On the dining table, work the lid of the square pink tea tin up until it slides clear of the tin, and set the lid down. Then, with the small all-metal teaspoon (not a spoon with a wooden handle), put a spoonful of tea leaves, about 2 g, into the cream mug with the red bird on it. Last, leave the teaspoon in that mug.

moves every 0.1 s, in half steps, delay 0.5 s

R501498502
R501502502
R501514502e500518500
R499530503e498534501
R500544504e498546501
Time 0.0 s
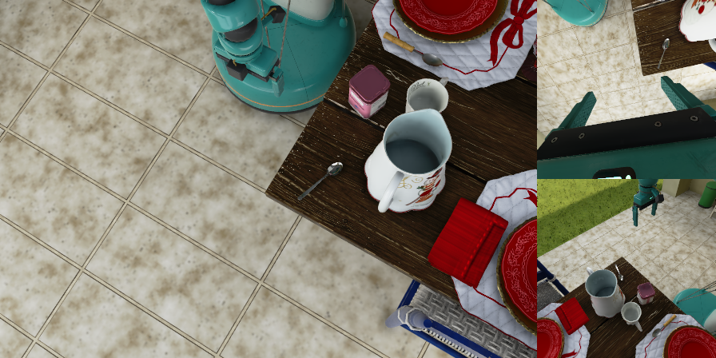C572 R461783384500600500586500449110e437725432

R499552503e497554499
R501554502e499556498
R501548502e499550498
R502540504e500540500
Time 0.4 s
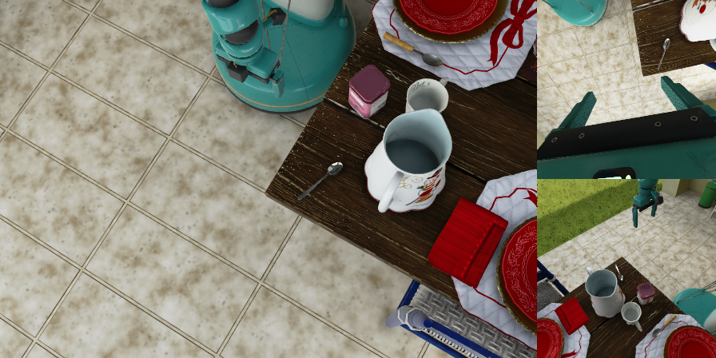C572 R461787384500600500586500449110e437729432

R500540504e498540501
R499542503e500544500
R499536503e502538499
R501524502e503524501
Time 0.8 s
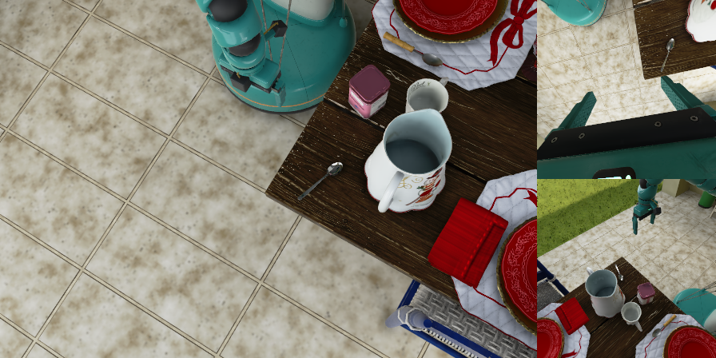C572 R461798384500600500586500449110e436741432

hold
hold
hold
hold
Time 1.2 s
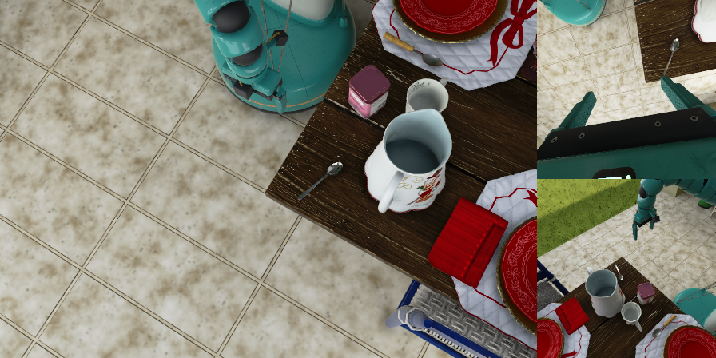C572 R461806384500600500586500449110e436747432

hold
R541508485489488490500
R583518465476478483500
R603526460470472479500
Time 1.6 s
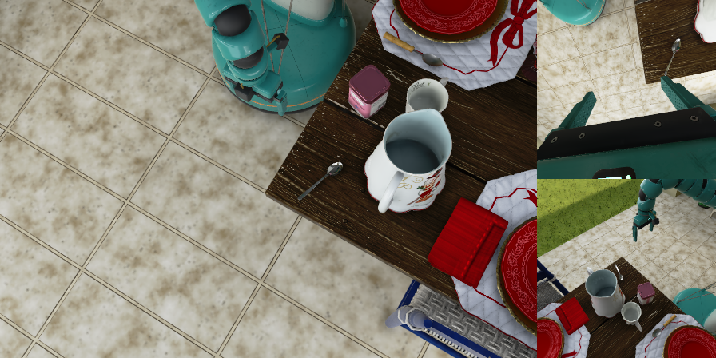C572 R461808384500600500586500449110e437750432

R605526461469472477500
R603524464466470476500
R599520475463470478500
R583522507463468487500
R563518534465468492500
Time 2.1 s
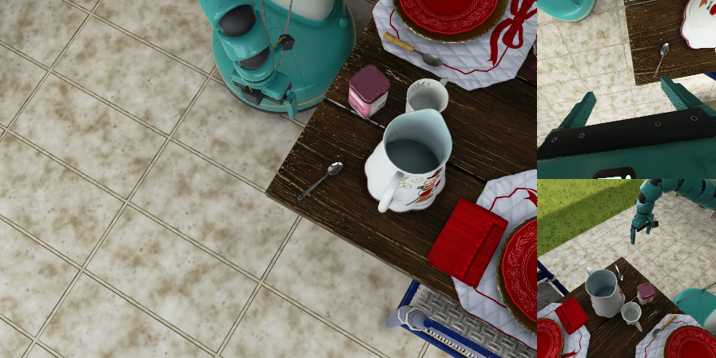C572 R472810379509599490590488459110e440756432

R542514555471470499500
R525510566475472503500e513572578
R519506571478474506500e530564585
R516502561480478505500e552560586
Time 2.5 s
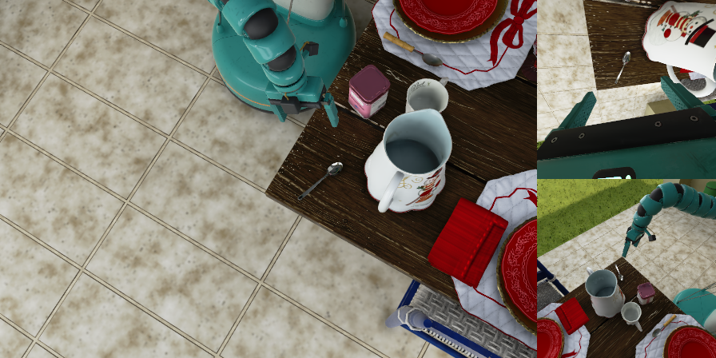C572 R491815372525593474593470481110e444767434

R513506549485482505500e567554579
R508510545487486506500e568542572
R508510545488486508500e564532569
R510508548486484509500e561526571
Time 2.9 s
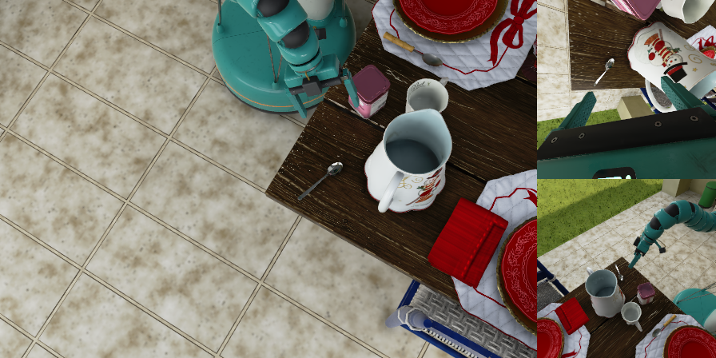C572 R500818382533586460594468509110e447785447

R514510562482480509500e566526591
R518512580477474511500e572526614
R522518592473470513500e568526627
R524520595469468515500e557524632
